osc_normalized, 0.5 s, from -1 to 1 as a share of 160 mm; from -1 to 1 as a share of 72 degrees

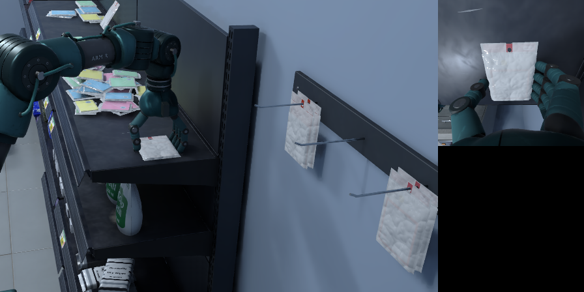R 514 283 18, 0 0 -100, 100 1 0, 83, tips 0 -52 144, 35 49 146, 12 50 147, -12 50 146, -35 50 146. Camera 174 -950 643, 34 83 -44, 94 -35 7

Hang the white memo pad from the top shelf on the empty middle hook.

[-0.336, -0.131, 0.000, 0.000, 0.003, -0.312, -0.09, 0.000, 0.000, 0.000, 0.000, 0.000, 0.000, 0.000, 0.000, 0.000, 0.000, 0.000, 0.000, 0.000, 0.000, 0.000]
